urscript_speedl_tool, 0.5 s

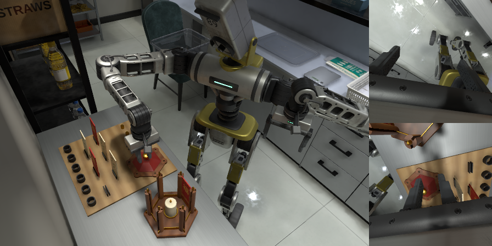R -127 782 635, 0 100 0, -83 0 -55, 29. L 349 656 612, 0 100 0, -88 0 48, 110. Base. Camera 1010, 2 69 72, 100 -3 0

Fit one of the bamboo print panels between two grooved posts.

speedl(in_tool([-0.200, 0.124, 0.059, 0.00, 0.00, 0.00]), a=5) # right
rq_move(187) # right
speedl(in_tool([0.000, 0.000, 0.000, 0.00, 0.00, 0.00]), a=5) # left
rq_move(0) # left
set_base([0.000, 0.000, 0.000])
